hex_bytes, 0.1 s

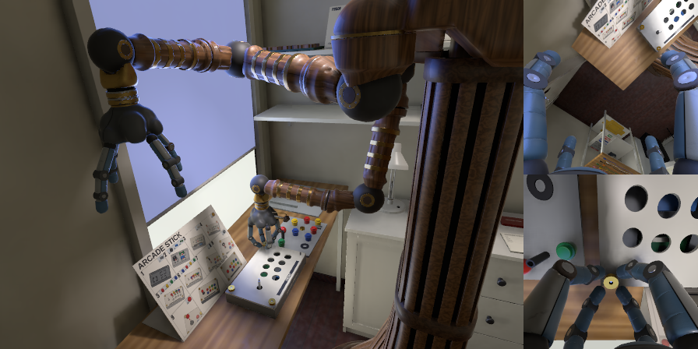R -43 802 1118, 1 100 1, -95 1 -32, 33, tips 0 -26 178, 27 0 178, -1 26 179, -26 0 179. L -290 273 635, 0 100 0, 47 0 88, 195, tips 0 110 179, 110 0 179, 0 -110 179, -110 0 179. Base. Camera 1722, -3 39 92, 100 7 0

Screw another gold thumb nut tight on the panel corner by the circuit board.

8008047FB7FC7FA573D468008008008008008008008008008008008008028067FF800800800000800800800800800800800800800800800800800800800
